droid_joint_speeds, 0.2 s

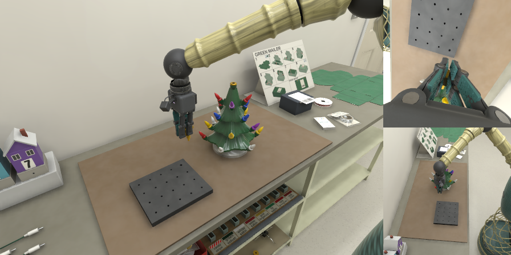R joints 136 5 49 90 -38 -66 -40, 724 116 1034, 0 0 -100, 100 9 0, 7. Torso joints 523. Base. Camera 126 377 1466, 76 -37 -54, -47 -88 -5

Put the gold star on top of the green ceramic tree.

[0.19, 0.22, 0.02, -0.01, 0.05, -0.26, -0.16, 1.00, 0.000, 0.000, 0.000, 0.00]
